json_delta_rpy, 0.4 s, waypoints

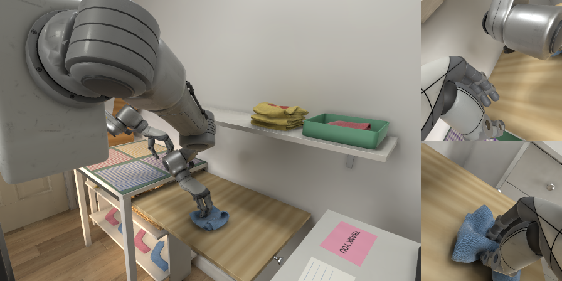R 529 27 753, 9 -18 -98, 1 -98 18, 8, tips 17 41 133, 25 65 136, 7 66 136, -11 60 132. L 532 304 911, 18 0 -98, -75 64 -14, 31, tips 15 -27 134, 25 -75 136, 7 -75 135, -12 -75 131. Base. Camera -68 -563 1299, 70 66 -29, 69 -72 2

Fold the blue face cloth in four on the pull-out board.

{"right": {"position": {"x": 0.2, "y": 5.4, "z": -3.5}, "rotation": {"roll": 0.4, "pitch": -0.2, "yaw": 0.2}, "grip": 0.22, "thumb": {"thumb_x": -1.6, "thumb_y": -11.5, "thumb_z": 0.5}, "index": {"index_x": 0.0, "index_y": 6.3, "index_z": -0.2}, "middle": {"middle_x": -0.9, "middle_y": 4.3, "middle_z": -0.2}, "ring": {"ring_x": 0.0, "ring_y": 12.7, "ring_z": -0.6}}, "left": {"position": {"x": 0.9, "y": 0.1, "z": -0.5}, "thumb": {"thumb_x": 0.0, "thumb_y": -0.6, "thumb_z": 0.5}, "index": {"index_x": 0.0, "index_y": -0.1, "index_z": 0.0}, "middle": {"middle_x": 0.0, "middle_y": 0.8, "middle_z": 0.0}}, "base": {"forward": 0.0, "left": 0.1, "turn_left": 0.0}}
